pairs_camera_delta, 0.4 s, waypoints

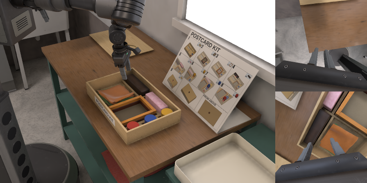R -53 -89 1371, 17 76 63, -25 65 -72, 60. L -520 -417 1659, 26 76 60, 16 58 -80, 20. Base. Camera 842, 0 -81 -59

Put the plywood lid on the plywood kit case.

R: position x=-17 y=-86 z=+119 rotation rx=-0.2 ry=-14.1 rz=-15.5 | L: position x=+0 y=+0 z=+0 | base forward=+0 left=+0 turn_left=+0.0
